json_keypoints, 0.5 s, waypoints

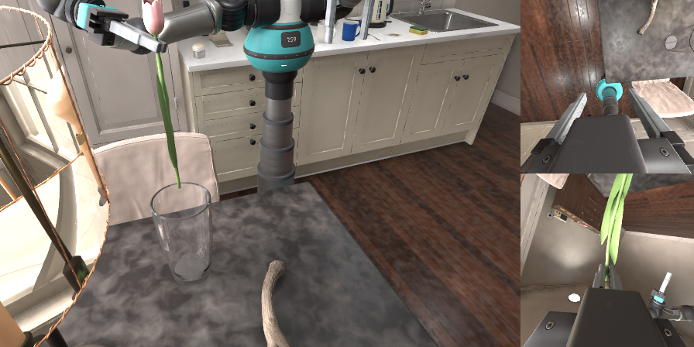R 471 -438 1323, 68 68 -27, -73 63 -26, 6. L 401 -8 1284, 0 0 -100, 0 -100 0, 80. Camera 1144 -491 1513, -76 28 -58, 34 94 0
{"right": {"points": [389.0, -519.0, 1355.4, 480.7, -446.0, 1326.4, 461.8, -429.6, 1319.5]}, "left": {"points": [401.0, -8.3, 1404.3, 401.0, -58.4, 1284.3, 400.9, 41.6, 1284.3]}}

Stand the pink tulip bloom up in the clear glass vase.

{"right": {"points": [382.3, -519.2, 1161.8, 475.3, -445.9, 1138.2, 456.5, -429.5, 1129.9]}, "left": {"points": [400.9, -8.4, 1404.3, 400.9, -58.5, 1284.3, 400.8, 41.5, 1284.3]}}
